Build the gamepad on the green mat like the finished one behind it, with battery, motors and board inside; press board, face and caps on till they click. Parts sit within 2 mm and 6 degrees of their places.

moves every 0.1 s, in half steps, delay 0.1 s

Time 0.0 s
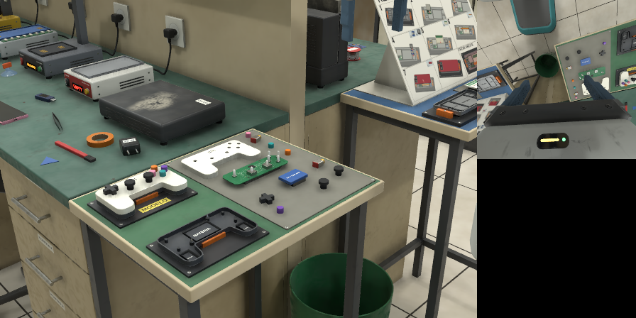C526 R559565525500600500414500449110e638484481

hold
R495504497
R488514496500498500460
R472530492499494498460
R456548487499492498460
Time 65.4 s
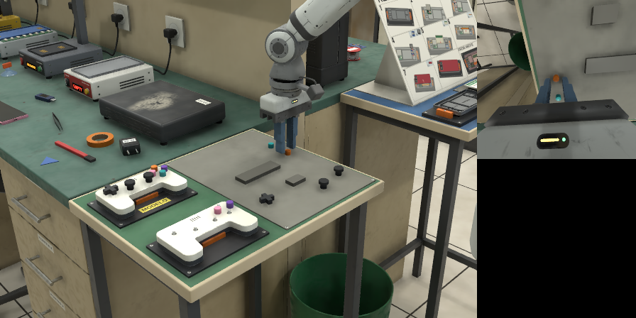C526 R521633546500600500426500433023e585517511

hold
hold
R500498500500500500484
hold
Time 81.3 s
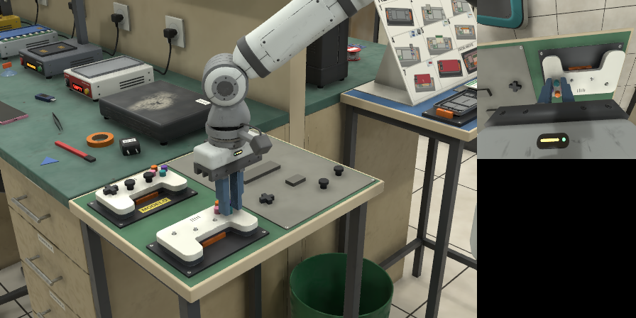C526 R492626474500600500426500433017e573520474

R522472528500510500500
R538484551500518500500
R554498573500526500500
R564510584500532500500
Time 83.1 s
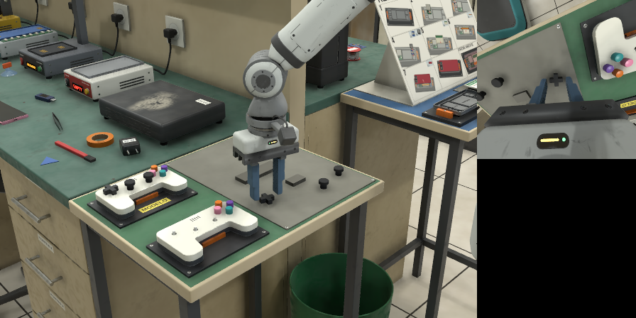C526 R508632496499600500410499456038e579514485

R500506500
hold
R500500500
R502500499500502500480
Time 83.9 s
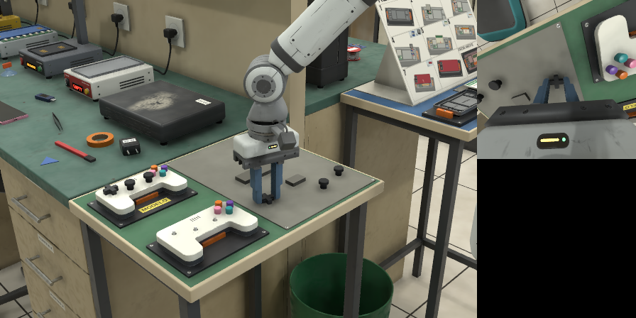C526 R508633496499600500410499457027e578514485

hold
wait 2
R497484497500498500500
R491466491
R472444473500494500500
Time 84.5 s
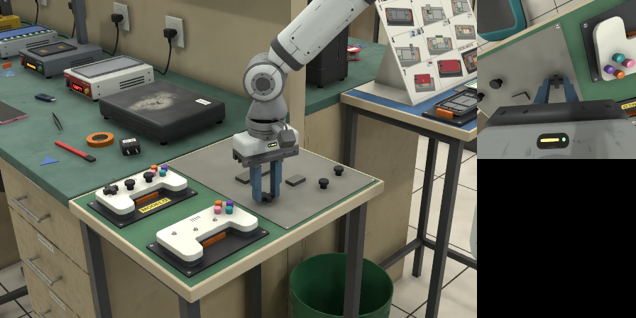C526 R508630495499600500410499456027e579513485

R451434455500490500500
R428446435500486500500
R415470421500482500500
R408492415500480500500
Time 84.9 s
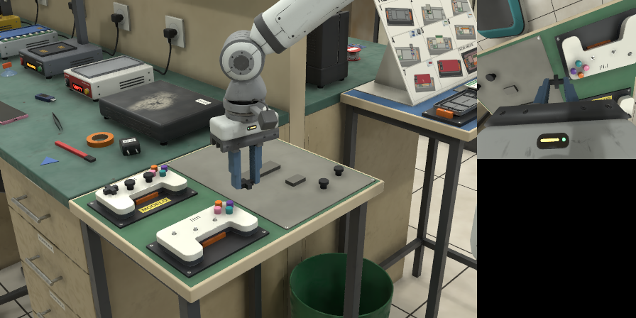C526 R494620483499600500415500447027e576516478

R406498415500480500500
R410500418500482500500
R415502423500484500500
R433512438501486502500
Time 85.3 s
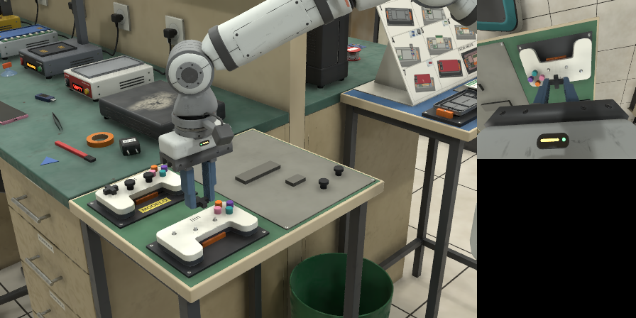C526 R476619465500600500423501437027e564533470

R454520456499490503500
R476520478
R489518493
R497510499
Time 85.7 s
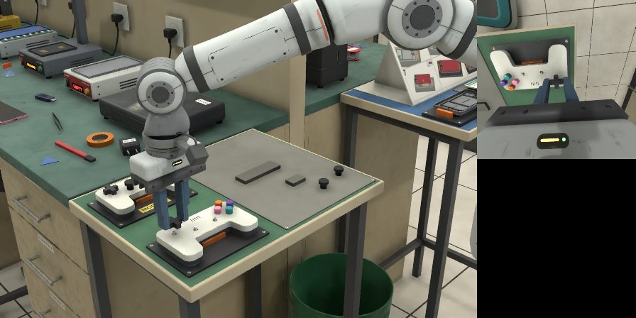C526 R469624459499600500426500433027e559542467

R500506500
hold
hold
hold
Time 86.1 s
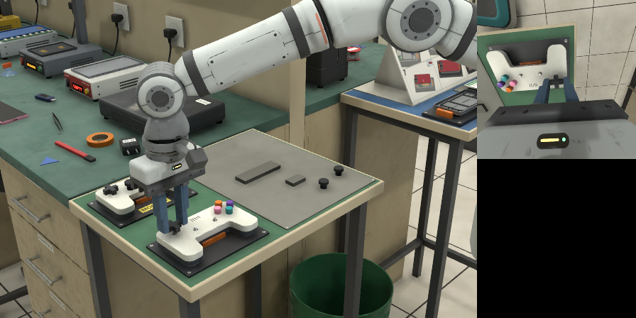C526 R469624459499600500426499433027e559542467

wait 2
R502502499
R502504499
R502506499
R500508500
R500508500
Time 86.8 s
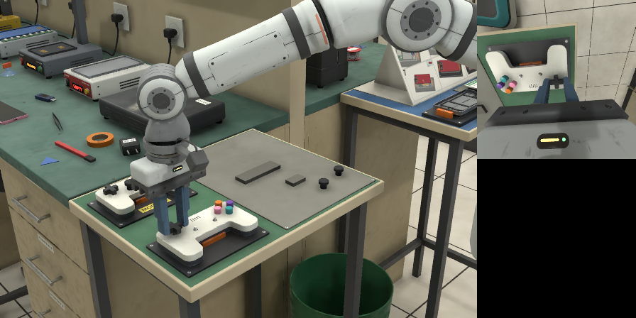C526 R469626459499600500426499433027e559542467

R500506500
R500504500
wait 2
R500508500
R500512500
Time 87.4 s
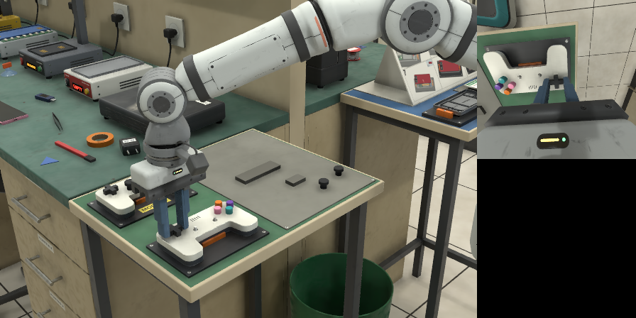C526 R469626459499600500426499433027e559543467

R500518500
R500520500
R500520500
hold
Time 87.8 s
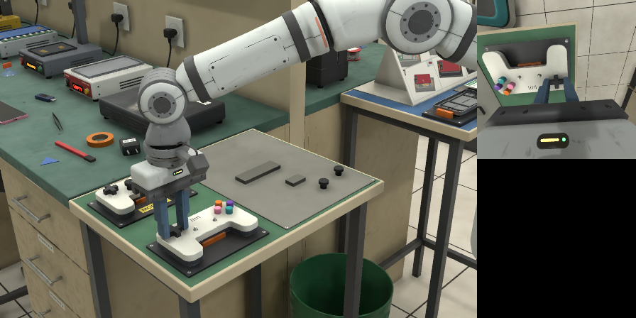C526 R469627459499600500426499433027e559543467

hold
R500510500
R500500500
R500498500
R500496500
hold
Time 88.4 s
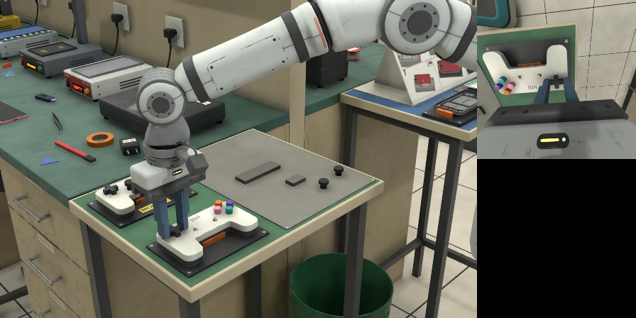C526 R469627459499600500426499433027e559543467

hold
R500496500500500500510
R500496500500500500505
hold
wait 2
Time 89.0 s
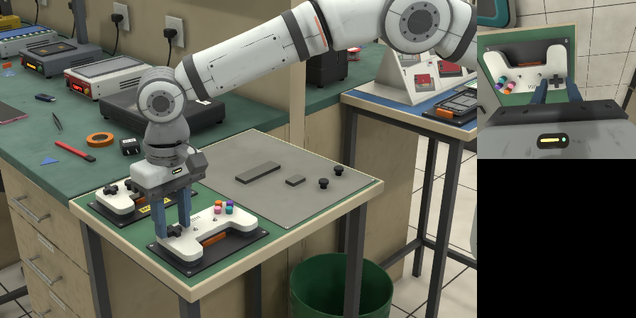C526 R469626459499600500426499433032e559543467

hold
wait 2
R505484503
R511470507500500500497
R530464522
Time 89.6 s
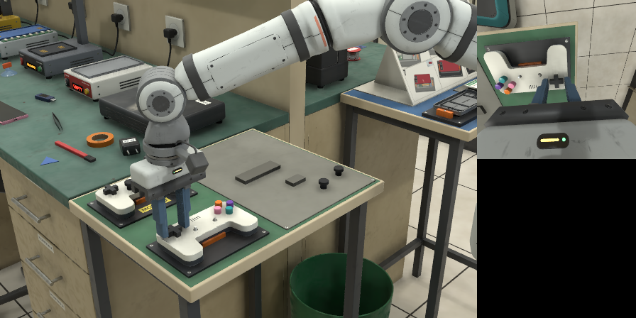C526 R470624460499600500426499433032e560540467

R554474537
R580484556
R598494567
R607498574
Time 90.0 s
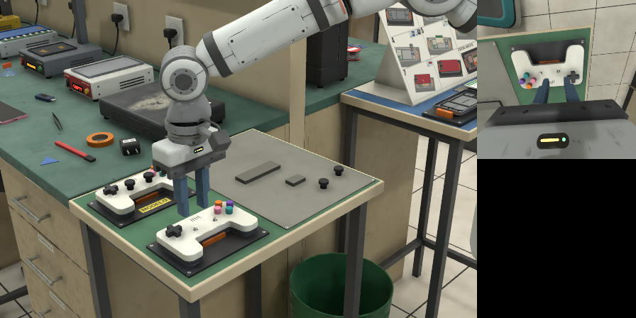C526 R482620468499600500426499433029e570523472

R607500574
R607500574
R607500574
R607498576
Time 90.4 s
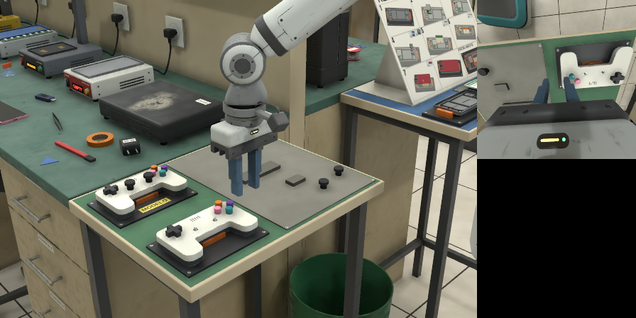C526 R504620484499600500426499433029e584508480

R607500574
R606504572
R600512568
R580524556
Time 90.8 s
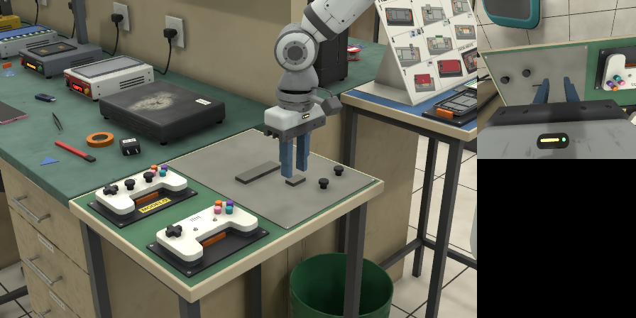C526 R527620499499600500426499433029e596500486

R556536541
R528534522
R511524509
R503512501
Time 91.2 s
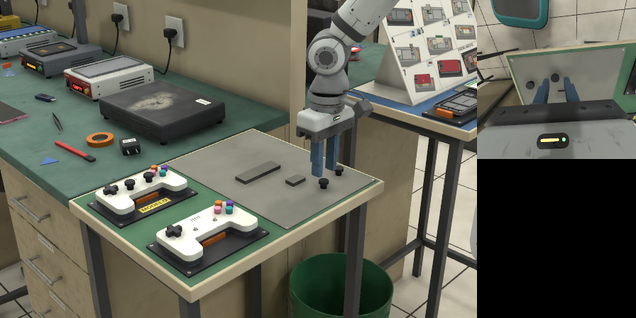C526 R537627507499600500426499433029e597500490

hold
hold
hold
hold
R500508500
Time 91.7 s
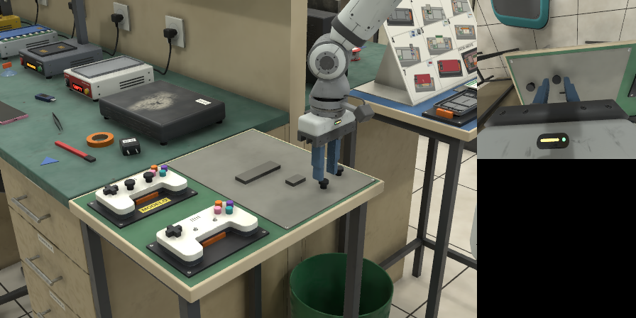C526 R537628507499600500426500433029e597500490

R500514500
R500516500
R500512500
R502510499
